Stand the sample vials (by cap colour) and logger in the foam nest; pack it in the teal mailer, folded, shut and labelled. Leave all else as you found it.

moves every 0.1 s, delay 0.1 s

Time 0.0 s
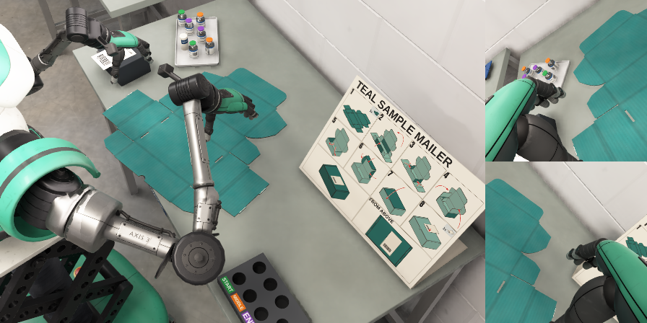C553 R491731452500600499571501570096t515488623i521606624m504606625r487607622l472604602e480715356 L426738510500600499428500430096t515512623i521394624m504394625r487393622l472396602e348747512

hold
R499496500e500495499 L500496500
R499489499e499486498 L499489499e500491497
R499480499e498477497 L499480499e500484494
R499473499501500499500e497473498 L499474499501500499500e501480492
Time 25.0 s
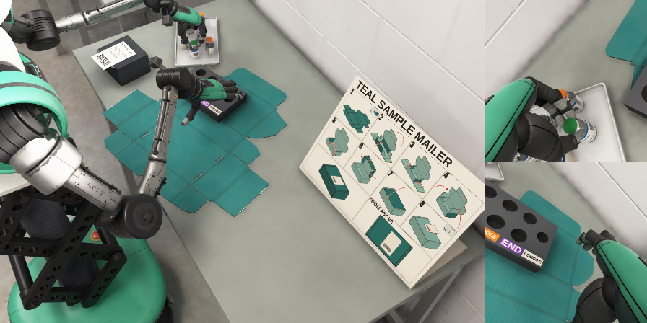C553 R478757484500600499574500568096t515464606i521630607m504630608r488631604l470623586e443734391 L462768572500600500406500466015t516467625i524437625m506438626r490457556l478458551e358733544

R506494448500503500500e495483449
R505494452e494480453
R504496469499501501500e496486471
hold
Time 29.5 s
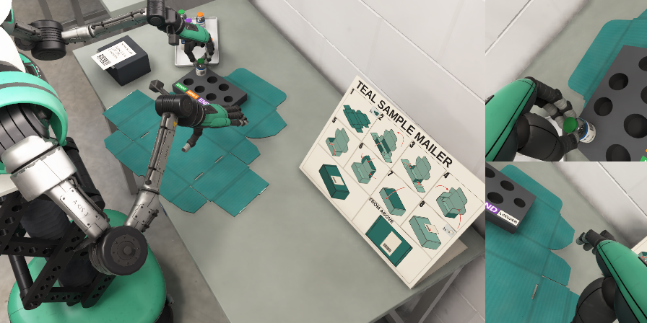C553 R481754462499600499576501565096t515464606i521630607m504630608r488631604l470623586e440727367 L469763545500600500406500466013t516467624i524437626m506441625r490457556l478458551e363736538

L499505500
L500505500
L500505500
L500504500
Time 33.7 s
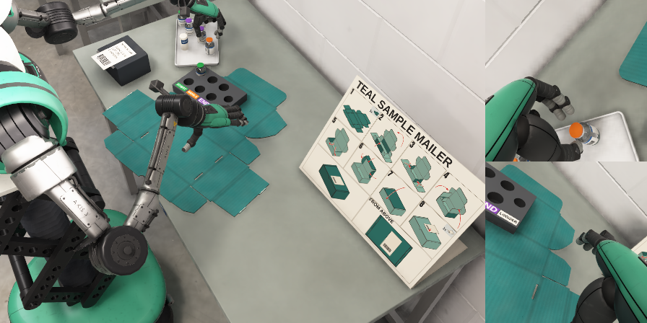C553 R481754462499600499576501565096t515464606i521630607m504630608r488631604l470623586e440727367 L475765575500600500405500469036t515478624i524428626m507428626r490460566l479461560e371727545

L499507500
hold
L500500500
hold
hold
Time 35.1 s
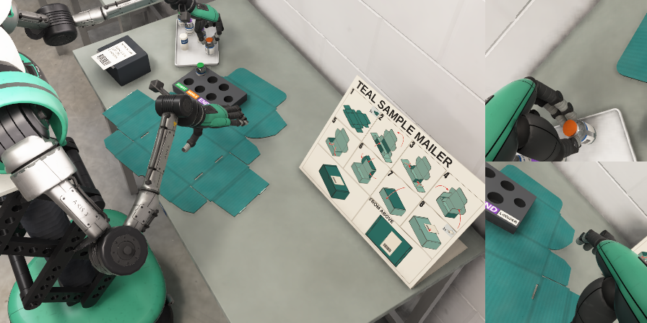C553 R481754462499600499576501565096t515464606i521630607m504630608r488631604l470623586e440727367 L475768575500600500405500469017t515472625i524440626m507439627r490460566l479461560e371728544

Lt501490498i499502499m499504498r500500498l500500499
Lt501487498i499502499m500504499r500500497l501500497
Lt501489498m500505498r500500497
Li499504498m500506497r500500497l501499497
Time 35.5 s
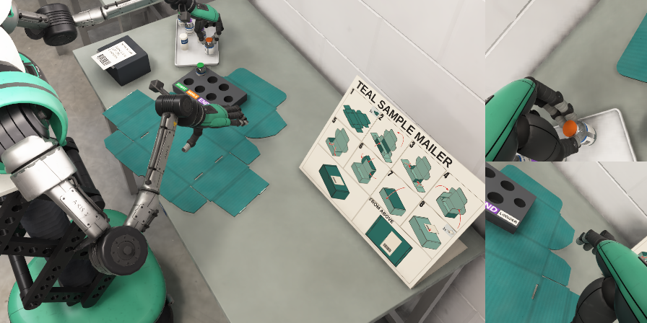C553 R481754462499600499576501565096t515464606i521630607m504630608r488631604l470623586e440727367 L475768575500600500405500469016t515471625i524441626m506440626r490460565l479461558e371728544

Lt501491498i499505498r500500497
Lr500500497l500500498
Lr500500497l500500498
hold
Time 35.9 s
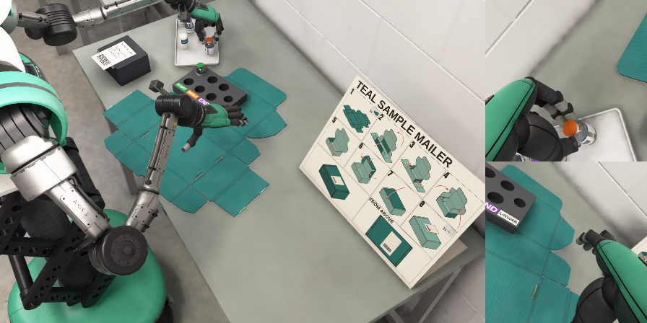C553 R481754462499600499576501565096t515464606i521630607m504630608r488631604l470623586e440727367 L475768575500600500405500469016t515471625i524441625m506439626r490460561l479460555e371728544

L500490500t501490497m500507497r500499497l500499498
L500471500l500499498
L500457499t501489497
L500454498t501488497i499506499m499508497r500499499l500499499
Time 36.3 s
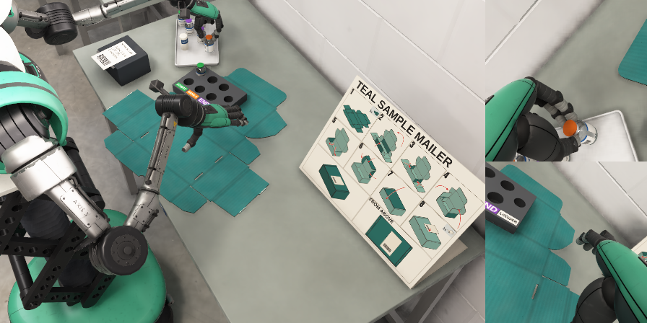C553 R481754462499600499576501565096t515464606i521630607m504630608r488631604l470623586e440727367 L475763575500600500405500469015t515471624i524441625m507439626r490459558l479460553e371727545

L501464488l500499499
L503479471i498506498r499499499
L505492456t501488497i498508497m500504499r499499499
L505498450
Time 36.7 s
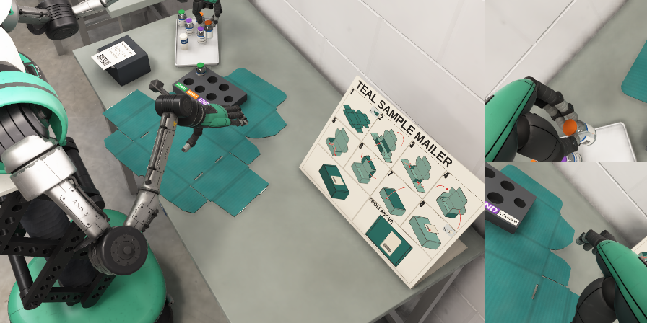C553 R481754462499600499576501565096t515464606i521630607m504630608r488631604l470623586e440727367 L475748569501600500405501469013t515470624i524440626m506443625r490458557l478458551e373725546

L505499449500499500500e503509488
L505500448e505508487
L504503453
L503509460
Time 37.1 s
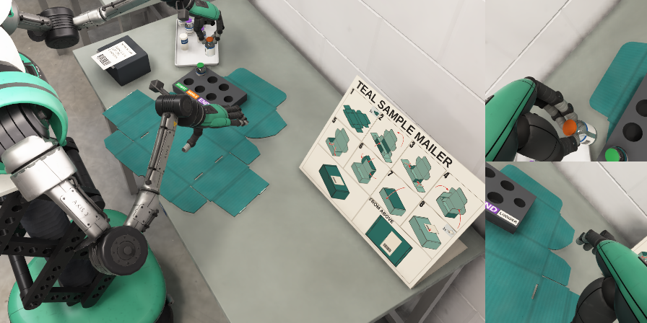C553 R481754462499600499576501565096t515464606i521630607m504630608r488631604l470623586e440727367 L477747548501600501405501468013t515470624i524441626m506442625r490458556l478458551e374729540

L502516473
L501525488t502491498i499506498m500503499
L500525497r500499500
L500513500
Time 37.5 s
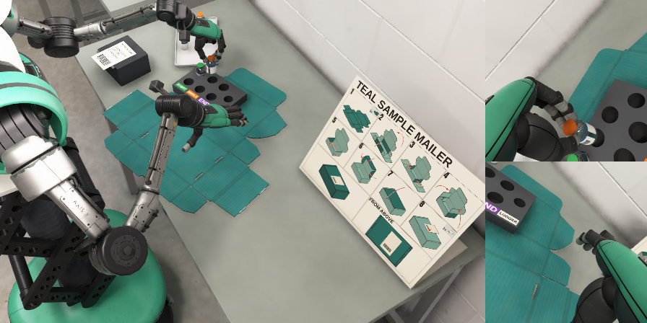C553 R481754462499600499576501565096t515464606i521630607m504630608r488631604l470623586e440727367 L478754536500600501405500468013t515470624i524441626m506442625r490458556l478458551e374733536

hold
hold
hold
L500500502
L500502503
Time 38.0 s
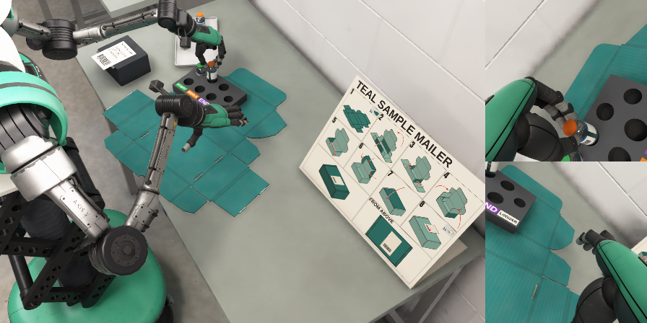C553 R481754462499600499576501565096t515464606i521630607m504630608r488631604l470623586e440727367 L478757536500600500405500468013t515470625i525441626m506442625r490457556l478458551e373734535

L501503504
L501504503
L501504502
L500505501
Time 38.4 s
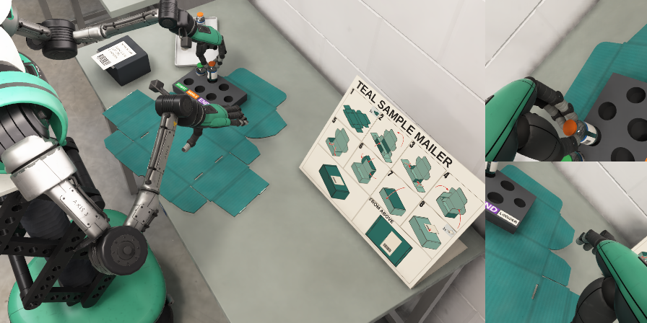C553 R481754462499600499576501565096t515464606i521630607m504630608r488631604l470623586e440727367 L479759537500600500405500468013t515470625i525441626m506442625r490457556l478458551e373734535

L500505500
L499506500
L499506500
L500506500
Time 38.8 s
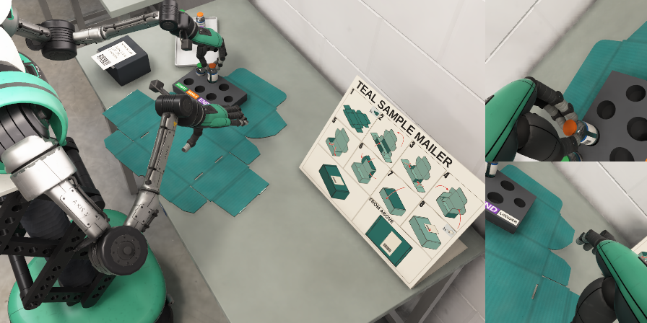C553 R481754462499600499576501565096t515464606i521630607m504630608r488631604l470623586e440727367 L479761538500600500405500468013t515470625i525441626m506442626r490457556l478458551e372734535

L500505500
L500505500
L500505500
L500506500
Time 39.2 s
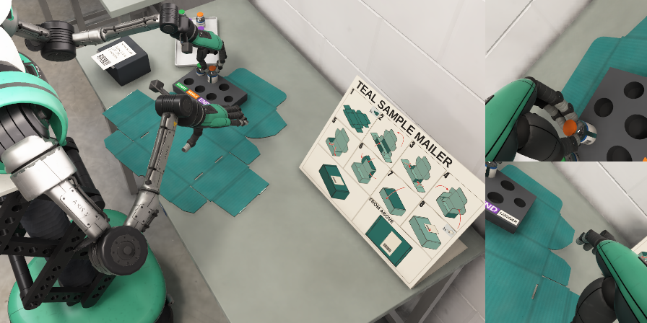C553 R481754462499600499576501565096t515464606i521630607m504630608r488631604l470623586e440727367 L479763538500600500405500468013t515470625i525441626m506442626r490457556l478458551e372735534

L500506500
L500506500
L500504500
hold
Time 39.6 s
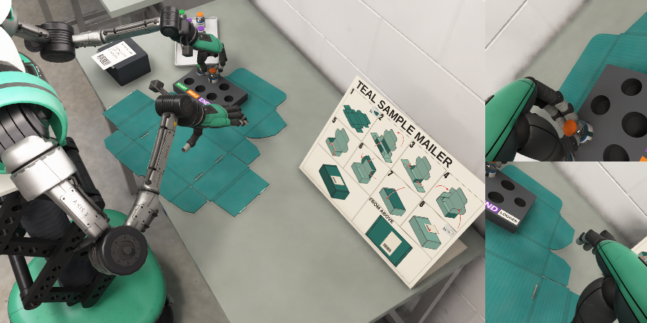C553 R481754462499600499576501565096t515464606i521630607m504630608r488631604l470623586e440727367 L479766538500600500405500468013t515470625i525441626m506442626r490457556l478458551e372735534

Lt503489497i498507498m500503498
Lt503488497
Lt503487496i498508497m500504498
Lt501494498i499504498m500502499
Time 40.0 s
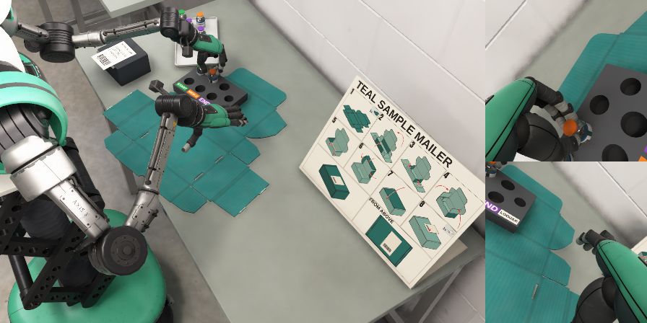C553 R481754462499600499576501565096t515464606i521630607m504630608r488631604l470623586e439727367 L479766538500600500405500468013t516470625i524441626m507443625r490457556l478458551e371735534

Lt499500500i501500500m500500501
Lt499501500i500499500m500499500
Lt500502500i500498500m500498500
Lt500502500i500498500m500497500
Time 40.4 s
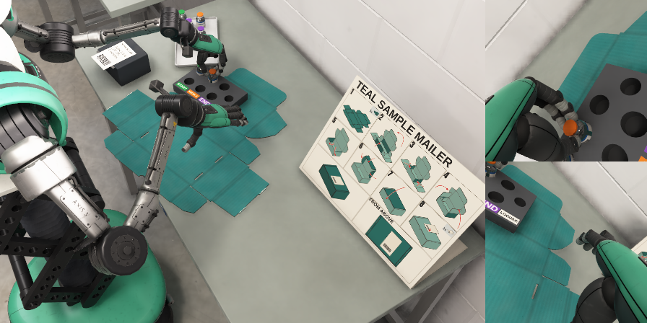C553 R480754462499600499576501565096t515464606i521630607m504630608r488631604l470623586e440727367 L479766538500600500405500468016t516472625i525439626m507442625r490457556l478458551e371735534

Lt500503500i500497500m500496500
Lt500507500i500489500m500487501r500502503l501502502
Lt500508500i499488500m500484501r500501503l501503503
Lt500504500i499493500r500502507l500502505
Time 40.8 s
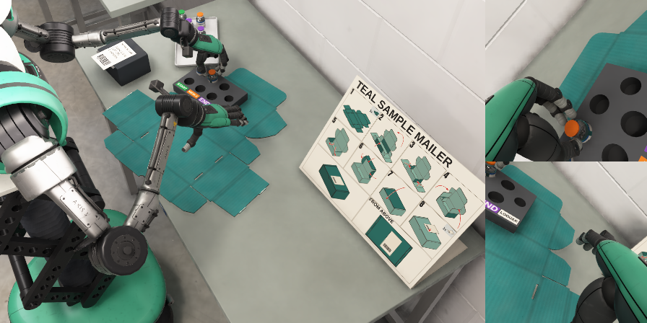C553 R481754462499600499576501565096t515464606i521630607m504630608r488631604l470623586e440727367 L479767538500600500405500468030t515477625i525432626m507433625r490458558l479460552e371735534

Lt499500500m500497500
Lm500502500r500500504l501500503
Lt500499500r500500502l501500502
Lr500500502
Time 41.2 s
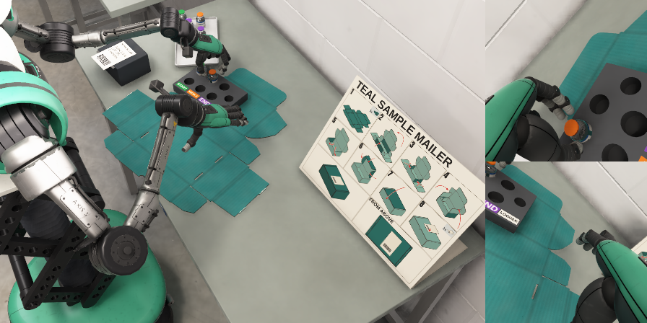C553 R481754462499600499576501565096t515464606i521630607m504630608r488631604l470623586e440727367 L479767538500600500405500468037t515479625i524427626m507427626r490459564l479461557e371735534

Ll500500502
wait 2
L500492500
L500478500
L498471507
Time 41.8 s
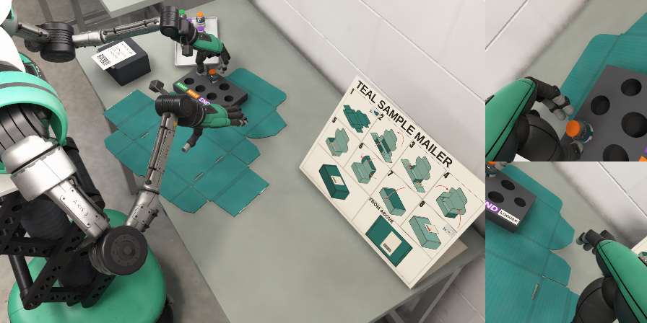C553 R481754462499600499576501565096t515464606i521630607m504630608r488631604l470623586e440727367 L479764538500600500405500468036t515479625i524427626m507428626r490459566l478461559e372735534

L495476520
L492486535
L489494546
L487500551
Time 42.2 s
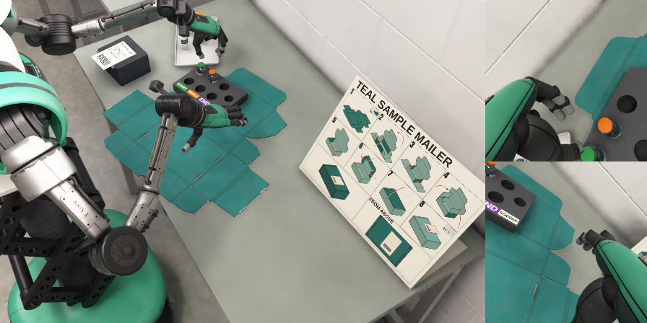C553 R481754462499600499576501565096t515464606i521630607m504630608r488631604l470623586e440727367 L476756548500600500405500468036t515479625i524427626m507428626r490459566l478461559e372732538

L487501553
L488501553
L488501553
L487501553500500500500
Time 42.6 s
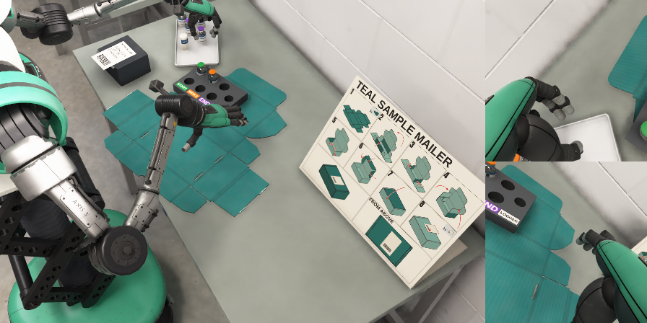C553 R481754462499600499576501565096t515464606i521630607m504630608r488631604l470623586e439727367 L472756570500600500405500468036t515479625i524427626m507428626r490459566l478461559e368728545

L487501553
L490500541
L495500520
hold
